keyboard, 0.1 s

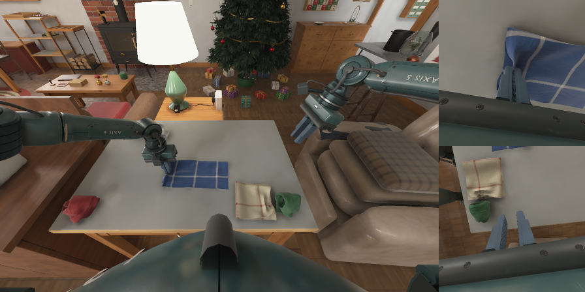R 247 339 380, -34 94 -3, -9 0 100, 18. L -211 533 397, 6 100 0, 100 -6 1, 2. Base. Head 0 45. Camera 1320, 0 71 71, 100 0 0

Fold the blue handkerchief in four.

L> d3 r8 z2
